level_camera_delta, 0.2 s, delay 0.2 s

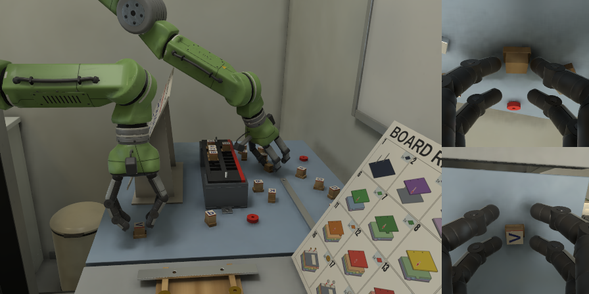R -152 383 613, 3 98 -18, -98 0 -19, 29, tips 18 -22 146, 18 22 147, -18 22 147, -18 -22 147. L 156 406 964, 40 87 29, -58 0 82, 27, tips 18 21 147, 18 -21 146, -18 -22 146, -18 21 147. Base. Camera 434, 1 36 93, 100 -2 0

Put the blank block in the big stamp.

R500500500500500500499t500500500i500500500m500500499r500500500 L500500500500500500476t500493499i500508499m500507499r500491498
